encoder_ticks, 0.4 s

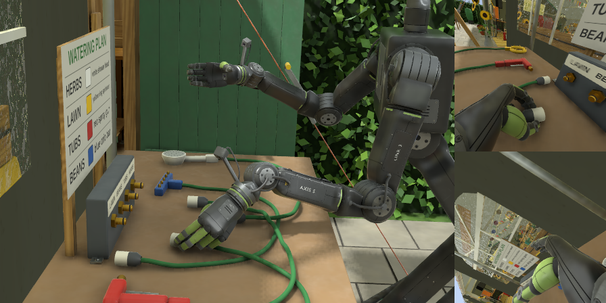R joints 36 26 -22 93 97 -35 46, 581 -65 310, -1 99 16, 100 1 -3, 96, tips 15 -12 123, 21 106 124, 4 106 125, -13 107 122, -28 104 102. L joints 11 12 23 95 -13 -57 81, 533 495 20, 70 -6 -71, -8 -100 0, 23, tips 16 -26 124, 24 -63 125, 7 -65 125, -10 -40 63, -21 -39 57. Torso joints 414. Camera 265 1732 600, 14 -95 -28, -99 -15 3
2457,2343,1802,3105,3156,1650,2574,96,15,-12,123,21,106,124,4,106,125,-13,107,122,-28,104,102,2169,2181,2309,3128,1903,1402,2975,23,16,-26,124,24,-63,125,7,-65,125,-10,-40,63,-21,-39,57,414

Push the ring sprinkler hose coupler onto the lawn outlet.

2457,2343,1802,3105,3156,1650,2574,96,15,-12,123,21,106,124,4,106,125,-13,107,122,-28,104,102,2202,2177,2311,3144,1874,1354,2979,8,16,-41,120,23,-58,123,6,-58,122,-10,-40,60,-21,-40,54,414
